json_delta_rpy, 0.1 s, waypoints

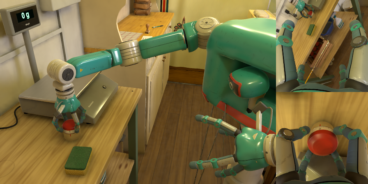R 592 -353 942, 0 0 -100, 18 -98 0, 65, tips 0 -40 123, 38 0 122, 0 38 122, -38 0 122. L 382 96 1094, 28 -83 -47, -95 -32 0, 126, tips 0 73 123, 73 0 123, 0 -73 123, -73 0 123. Camera 733 361 1473, -44 -75 -50, -86 51 0

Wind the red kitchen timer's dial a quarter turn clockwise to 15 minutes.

{"right": {"position": {"x": -0.4, "y": -0.3, "z": 0.6}, "rotation": {"roll": -0.1, "pitch": -0.1, "yaw": -0.1}, "grip": 0.58, "thumb": {"thumb_x": 0.0, "thumb_y": -3.4, "thumb_z": 0.3}, "index": {"index_x": 6.0, "index_y": 0.0, "index_z": 1.0}, "middle": {"middle_x": 0.0, "middle_y": 5.5, "middle_z": 0.6}, "ring": {"ring_x": -5.5, "ring_y": 0.0, "ring_z": 0.6}}, "left": {"position": {"x": -0.1, "y": 0.0, "z": 0.3}}}
